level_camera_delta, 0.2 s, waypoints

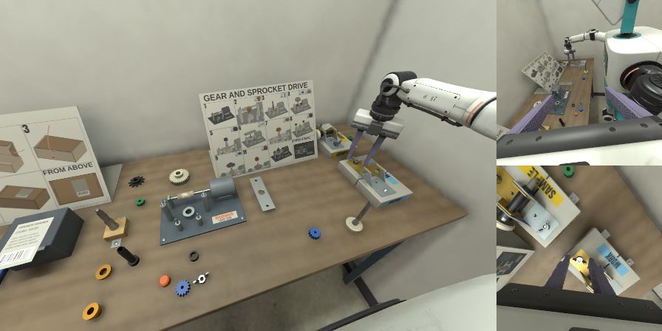R 399 437 502, 0 100 -1, 82 -1 -57, 46. L -313 116 -20, 76 45 46, 51 2 -86, 128. Base. Head -17 43. Camera 1360, 0 69 73, 100 0 0

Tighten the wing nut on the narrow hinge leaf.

R500500500501450500500 B500500500
